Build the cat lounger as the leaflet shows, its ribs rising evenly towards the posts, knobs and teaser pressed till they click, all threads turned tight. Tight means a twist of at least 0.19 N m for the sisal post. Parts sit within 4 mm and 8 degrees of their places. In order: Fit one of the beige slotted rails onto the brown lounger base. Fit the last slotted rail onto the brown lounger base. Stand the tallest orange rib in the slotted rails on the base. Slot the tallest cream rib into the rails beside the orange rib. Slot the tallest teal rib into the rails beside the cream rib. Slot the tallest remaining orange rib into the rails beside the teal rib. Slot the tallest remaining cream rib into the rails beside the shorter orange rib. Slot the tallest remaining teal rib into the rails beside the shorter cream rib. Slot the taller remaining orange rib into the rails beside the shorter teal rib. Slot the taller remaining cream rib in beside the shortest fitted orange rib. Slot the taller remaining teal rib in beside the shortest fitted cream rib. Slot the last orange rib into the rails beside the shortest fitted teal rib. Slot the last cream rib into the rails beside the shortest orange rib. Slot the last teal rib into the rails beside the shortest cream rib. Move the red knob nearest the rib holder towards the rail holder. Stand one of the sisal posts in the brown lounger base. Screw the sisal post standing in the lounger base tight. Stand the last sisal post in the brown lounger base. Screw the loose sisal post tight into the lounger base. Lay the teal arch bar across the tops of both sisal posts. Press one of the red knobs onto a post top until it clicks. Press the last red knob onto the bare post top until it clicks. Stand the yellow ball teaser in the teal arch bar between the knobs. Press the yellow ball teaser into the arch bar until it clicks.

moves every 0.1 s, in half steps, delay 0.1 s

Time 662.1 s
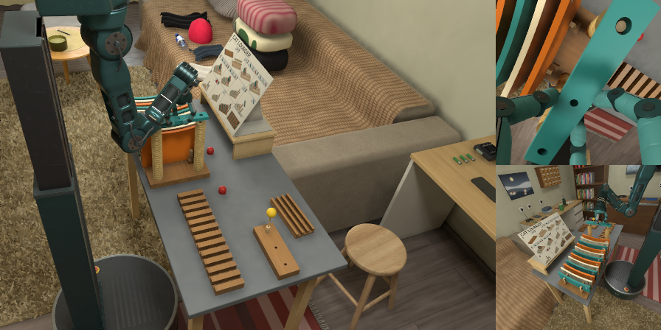C541 R463737571499600501539501408041t500468652i523513651m476514651e433720514

Ri498492498m501492498
Ri499492498m501492498
Ri499492498m501492498
Ri499492498m501492499
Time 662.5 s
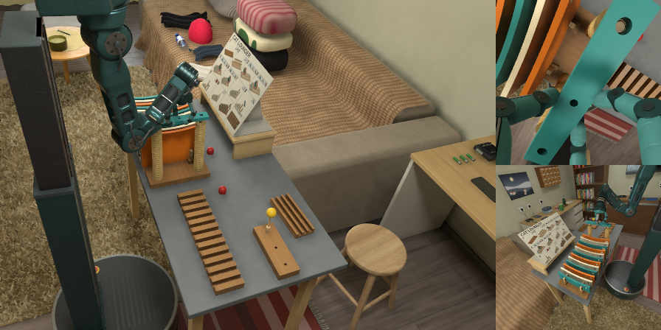C541 R463737571499600501539501408040t500468652i523513651m476514651e433720514

R506504494i499492499m501492499
R506512494i499492499m501492499
R506520494i499492498m501492498
R506524494i498492498m501492498
R506524494i498492498m501492498
